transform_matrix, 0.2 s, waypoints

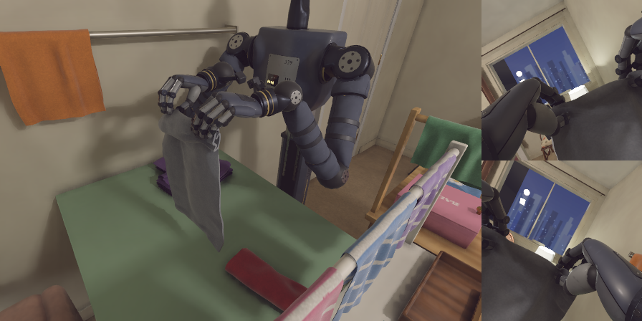R 552 -42 1203, 72 13 -69, 70 -11 71, 3, tips 16 43 122, 21 60 125, 4 61 125, -13 56 122, -28 58 110. L 575 95 1202, 64 -34 -69, -70 11 -71, 6, tips 17 -41 122, 21 -63 126, 4 -62 125, -13 -57 122, -28 -58 110. Base. Camera 905 490 1441, -65 -55 -53, -66 75 3
right matrix: -0.019 0.698 0.715 0.552 0.985 -0.109 0.132 -0.042 0.170 0.707 -0.686 1.203; gripper: 0.003; thumb: 0.016 0.043 0.122; index: 0.021 0.060 0.125; middle: 0.004 0.061 0.125; ring: -0.013 0.056 0.122; little: -0.028 0.058 0.110
left matrix: -0.318 -0.697 0.642 0.575 -0.933 0.110 -0.343 0.095 0.169 -0.708 -0.685 1.202; gripper: 0.006; thumb: 0.017 -0.041 0.122; index: 0.021 -0.063 0.126; middle: 0.004 -0.062 0.125; ring: -0.013 -0.057 0.122; little: -0.028 -0.058 0.110
base: 0.000 0.000 0.000

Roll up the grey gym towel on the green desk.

right matrix: -0.022 0.685 0.728 0.593 0.986 -0.107 0.130 -0.048 0.167 0.721 -0.673 1.201; gripper: 0.000; thumb: 0.017 0.053 0.118; index: 0.020 0.052 0.123; middle: 0.004 0.058 0.123
left matrix: -0.322 -0.684 0.655 0.616 -0.932 0.107 -0.346 0.089 0.166 -0.722 -0.672 1.201; gripper: 0.000; thumb: 0.017 -0.052 0.118; index: 0.021 -0.053 0.123; middle: 0.004 -0.057 0.123
